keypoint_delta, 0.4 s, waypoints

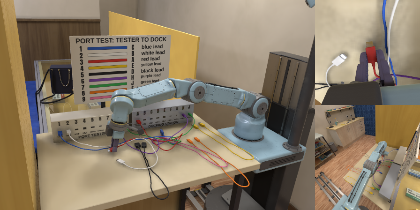R -144 571 938, -15 99 -7, -39 0 92, 16. Base. Camera 599, 2 38 93, 100 -5 0

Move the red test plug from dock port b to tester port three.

R522442500482500525501499499 B500500500
